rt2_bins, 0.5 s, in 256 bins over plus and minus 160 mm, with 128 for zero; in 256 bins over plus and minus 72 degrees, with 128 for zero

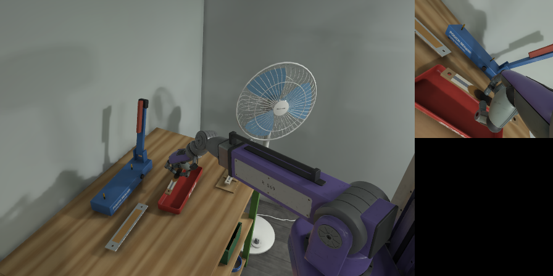R 521 -415 70, -2 -11 -99, 96 -29 1, 0, tips 17 33 104, 18 63 104, 7 33 70, -8 29 64, -17 31 57. Base. Camera 385 493 860, 3 -83 -56, -100 -6 4

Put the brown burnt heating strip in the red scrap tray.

0 126 128 124 128 128 128 255 128 128 128 128 128 128 128 128 128 128 128 128 128 128 128 128 128 128
